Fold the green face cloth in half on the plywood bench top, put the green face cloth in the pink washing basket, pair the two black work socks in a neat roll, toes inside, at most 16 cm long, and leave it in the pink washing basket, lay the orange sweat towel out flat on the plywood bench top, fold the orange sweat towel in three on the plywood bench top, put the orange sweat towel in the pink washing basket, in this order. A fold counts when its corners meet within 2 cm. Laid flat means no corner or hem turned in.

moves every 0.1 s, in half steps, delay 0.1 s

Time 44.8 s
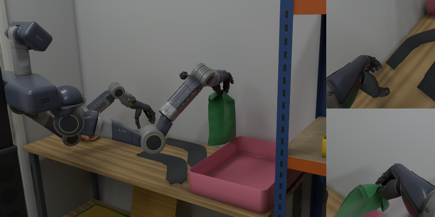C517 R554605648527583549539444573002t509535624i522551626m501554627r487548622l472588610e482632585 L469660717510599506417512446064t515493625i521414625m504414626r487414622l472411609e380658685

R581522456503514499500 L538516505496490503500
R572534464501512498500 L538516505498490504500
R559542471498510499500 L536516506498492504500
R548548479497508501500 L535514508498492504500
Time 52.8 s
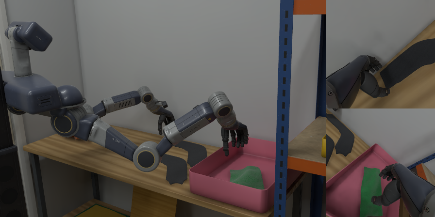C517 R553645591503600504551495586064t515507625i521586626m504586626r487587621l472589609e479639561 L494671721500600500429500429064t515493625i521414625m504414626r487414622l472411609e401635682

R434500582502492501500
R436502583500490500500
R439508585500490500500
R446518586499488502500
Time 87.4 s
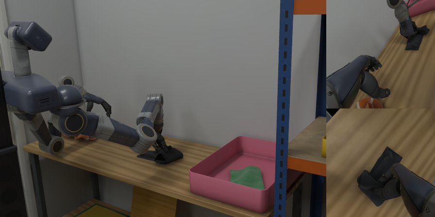C517 R491678668552576462439565545004t518532625i521552626m508550626r488547621l472588610e472638606 L414647712513599504406514468070t515496624i521411625m504411625r487410622l472409608e357669685

R498500499
hold
hold
R499500497
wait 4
R498498499508500514500t502538482i498479490m497489494r500502501
R498496499518500526500t499520493i500499499m496503499r498515503l500503499
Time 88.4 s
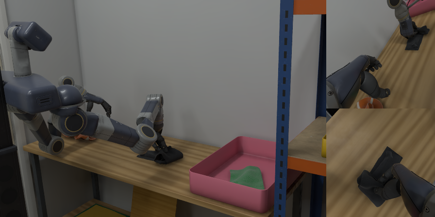C517 R491679668552576462439565545004t518532625i521552626m508550626r488547621l472588610e472639605 L414647712513599504406514468070t515496624i521411625m504411625r487410622l472409608e357669685

R498496499522500530500t497487500i501524502m497524502r498537503l500506498
R496496500522500530500t497469500i501541500m498541500r499543500l500506498
R495498502522500530500t497461499i499534498m498535498r498532498e503510479
R495496502522500530500t499473499i499522497m498519498r501514497l501503499
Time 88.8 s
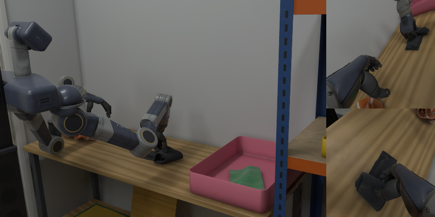C517 R490678669535590475427543553032t516524625i522572628m506571628r486578625l472593608e472642601 L414647712513599504406514468070t515496624i521411625m504411625r487410622l472409608e357669685

R496494500522500530500t499491499m498509498r502506498
R495494502522500530500m500504500
R495494502522500530500t500502500
R495492502522500530500
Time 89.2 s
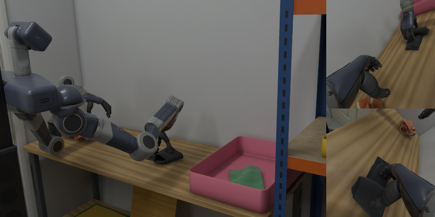C517 R488678670513599491420516558080t515499624i521593625m504593625r487594622l473595607e472644598 L414647712513599504406514468070t515496624i521411625m504411625r487410622l472409608e357669685

R496492500520500529500
R496490500518502526500
R496474498514506517500
R500456496509510512500
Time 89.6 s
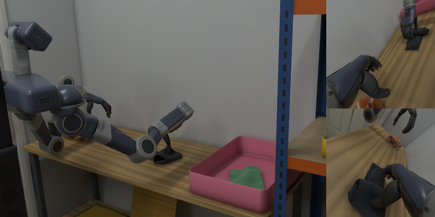C517 R487676672491599506420489559079t515500624i521594625m504594626r488594621l473595607e471646597 L414647712513599504406514468070t515496624i521411625m504411625r487410622l472409608e357669685

R518452485509514512500
R536460472513518514500
R552478460516516516500
R559496455516512516500
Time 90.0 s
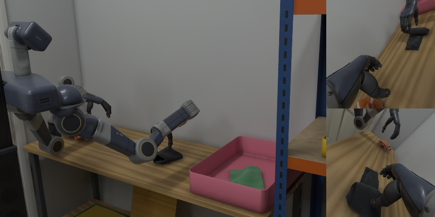C517 R490667669482597516428476565079t515500624i521594625m504594626r488594621l473595607e472647593 L414647712513599504406514468070t515496624i521411625m504411625r487410622l472409608e357669685

R553502461511510513500
R538502473509508509500
R518500485
hold
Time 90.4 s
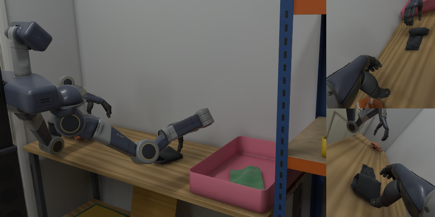C517 R501667661474593528437462568079t515500624i521594625m504594626r488594621l473595607e474646589 L414647712513599504406514468070t515496624i521411625m504411625r487410622l472409608e357669685

hold
hold
hold
R497516501t500505500i500495500m500496500r500495500l500496502
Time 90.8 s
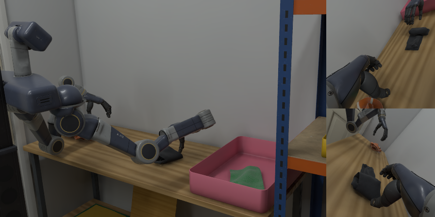C517 R502667661474593528437462568079t515500624i521594625m504594626r488594621l473595607e474646589 L414647712513599504406514468070t515496624i521411625m504411625r487410622l472409608e357669685

R494532503i500494500m500495500
R491542504t500505500r500495500l500496502e496508498
R494542503t500505500i500494500m500495500r500495500l500494501
R496538500t500505500i500494500m500495500r500495500l500494501
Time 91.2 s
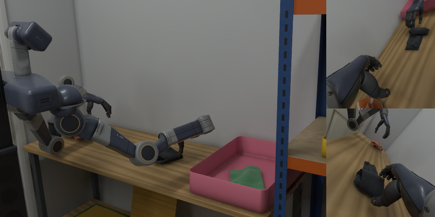C517 R501674662474593528437462568069t515505624i521588625m504589626r488589621l472591609e473647588 L414647712513599504406514468070t515496624i521411625m504411625r487410622l472409608e357669685

R496532500t500505500i500494500m500495500r500495500l500497500
R497522501t500505500i500495500m500495500r500495500l499502499
R497514501t500505500i500495500m500495500r500495500l499504498
R497506501t500504500i500495500m500495500r500495500l499504498
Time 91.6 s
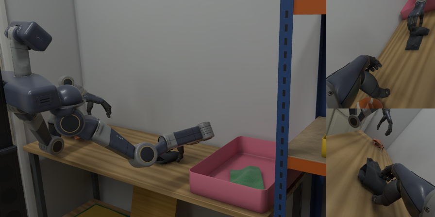C517 R501681662474593528437462568056t515511624i521581625m504583626r488583621l473582611e472649589 L414647712513599504406514468070t515496624i521411625m504411625r487410622l472409608e357669685

R495504502t500504500i500495500m500495500r500495500l499508498
R495504502t500504500i500495500m500494500r500495500
R495504502t500504500i500495500m499494499r500495500
R495504502t500504500i500495500m499494500r500495500
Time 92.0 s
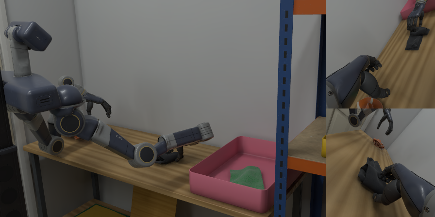C517 R500681662475593528437462568045t515516624i521576625m504577626r488577621l472589609e472649589 L414647712513599504406514468070t515496624i521411625m504411625r487410622l472409608e357669685

R495504502t500504500i500495500m500495500r500495500
R495504502501500503500i500495500m500495500r500495500
R495504502t500503500i500495500m500494500r500495500
R495504502t500503500i500495500m500495500r500495500
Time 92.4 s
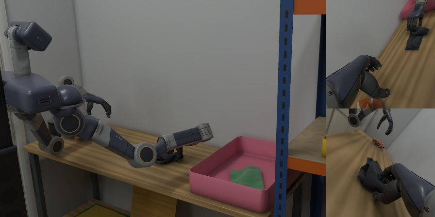C517 R500682663474592528437462568035t515520624i521571625m504570625r488571621l472590609e471649589 L414647712513599504406514468070t515496624i521411625m504411625r487410622l472409608e357669685

R495504502i500495500m500495500r500495500
R495504502t500503501i500494500m500494500r500495500
R495504502502500501500i500494500m500494500r500495500
Rt500503501i500494500m500494500r500495500
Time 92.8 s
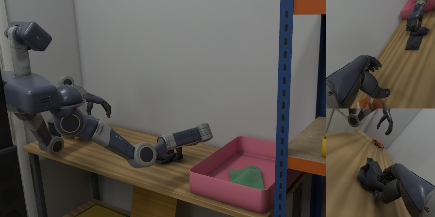C517 R499682664474592528437461568027t515523624i521566626m504564626r488565621l472590609e471649589 L414647712513599504406514468070t515496624i521411625m504411625r487410622l472409608e357669685

R495506502t500505500i500493500m500494500r500495500
R495506502501500503500t500506499i500493499m500494499r500495500
R495506502t500506499i500492499m500493499r500495500
R496506500502500501500t500505500i500492499m500493499r500495500
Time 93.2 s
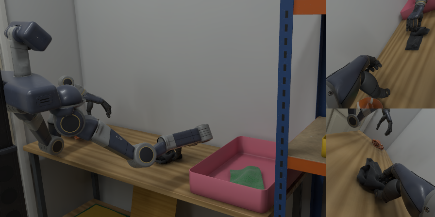C517 R499682664473592529438460567017t515527625i521561626m504558626r488559622l472590609e471649590 L414647712513599504406514468070t515496624i521411625m504411625r487410622l472409608e357669685

R496506500i500497499r500495500
Rt501505500m500493499r500495500
Rt501507499m500493499r500495500
Rt501508499m500498499r500495500
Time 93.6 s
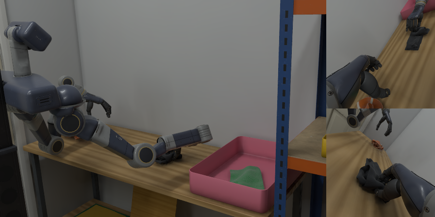C517 R499682665473591530438459567013t514529625i521559626m503555627r488553622l472590609e471650590 L414647712513599504406514468070t515496624i521411625m504411625r487410622l472409608e357669685

R496502498t501504499m501497498
R492484502489500491500t502517495i500491497m501493496
R487462507478500481500t504529488i499484494m501488495l500499500
R482452513474498477500t505537481i499480491m501487493
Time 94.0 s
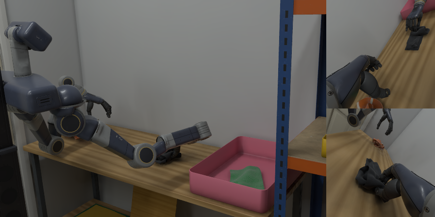C517 R498680665477594525436465569005t515534624i521556625m504553626r488549622l472590609e471650590 L414647712513599504406514468070t515496624i521411625m504411625r487410622l472409608e357669685

R479454518477496476500t505535482m501488494l500498501
R474462522477490476500l500497501
R473470524477484476500m501488494
R471478527480482475500t505535482m502487494r500498500l501499500
